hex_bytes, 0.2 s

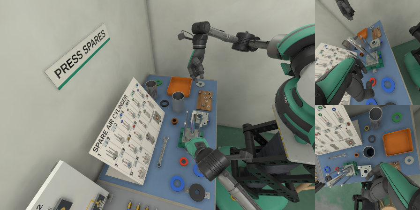R 152 467 575, 21 51 -83, -39 83 40, 15, tips 15 24 124, 15 66 126, 6 43 74, -10 40 66, -22 39 60. L 108 588 246, 0 100 0, 9 0 -100, 14, tips 17 -26 106, 17 -67 108, 6 -44 74, -10 -40 66, -21 -39 60. Base. Camera 729, -7 74 67, 100 10 0

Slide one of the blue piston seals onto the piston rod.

9507C49B8A089C09C1E5F7FF7C77FA8018077FD8017FF7DF80080080080A7FF8008408A3A217FD80171EE358037ED7F58138387EB8008027F38008008007FC8007F2800800800
